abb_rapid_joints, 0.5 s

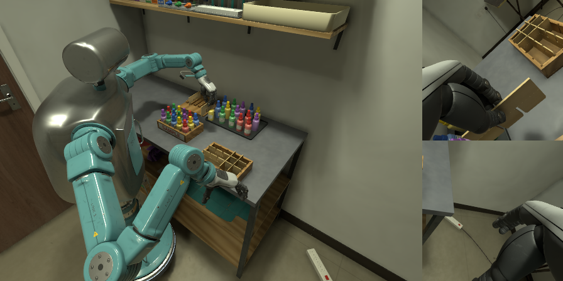R joints 33 65 -3 131 61 -95 37, 439 -348 187, 0 0 -100, 100 0 0, 96, tips 15 -12 123, 21 106 124, 4 106 125. L joints 90 66 -71 111 92 -64 -2, 497 246 190, 1 -1 -100, -69 72 -2, 0, tips 15 -40 124, 24 -54 125, 6 -53 125. Torso joints 287. Base. Camera 319 -758 752, 15 77 -62, 98 -18 1
T_ROB_R: MoveAbsJ [33.4,64.8,-2.6,130.8,61.5,-95.0,37.4], vmax, fine, tool0;
T_ROB_R: g_MoveTo 96.0;
T_ROB_R: Set_thumb [15.0,-12.0,123.1];
T_ROB_R: Set_index [21.2,105.6,124.3];
T_ROB_R: Set_middle [4.0,106.3,125.3];
T_ROB_L: MoveAbsJ [90.5,65.7,-71.5,110.7,92.1,-64.0,-2.0], vmax, fine, tool0;
T_ROB_L: g_MoveTo 0.0;
T_ROB_L: Set_thumb [15.0,-40.2,123.7];
T_ROB_L: Set_index [23.9,-53.6,125.1];
T_ROB_L: Set_middle [6.2,-53.5,125.0];
Set_torso [287.5];
Set_base [0.0,0.0,0.0];

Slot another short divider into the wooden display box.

T_ROB_R: MoveAbsJ [33.2,64.8,-2.5,130.8,61.5,-94.9,37.4], vmax, fine, tool0;
T_ROB_L: MoveAbsJ [92.6,43.2,-74.4,111.9,76.4,-66.0,22.0], vmax, fine, tool0;
T_ROB_L: Set_thumb [16.4,-50.8,119.9];
T_ROB_L: Set_index [22.7,-48.5,123.3];
T_ROB_L: Set_middle [6.2,-48.6,122.7];
Set_base [0.0,-0.1,0.0];
